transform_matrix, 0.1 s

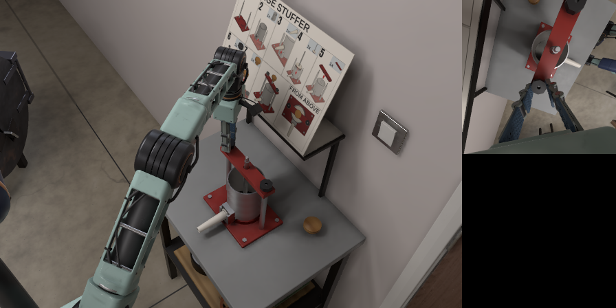R 554 330 247, 0 0 -100, -79 -61 0, 32. Base. Camera 62 -400 1224, 37 53 -76, 83 -56 1
matrix: 0.614 -0.789 0.003 0.554 -0.789 -0.614 0.004 0.330 -0.002 -0.005 -1.000 0.247; gripper: 0.032
base: 0.000 0.000 0.000

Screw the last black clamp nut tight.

matrix: 0.172 -0.985 0.004 0.555 -0.985 -0.172 0.003 0.330 -0.002 -0.005 -1.000 0.247; gripper: 0.000
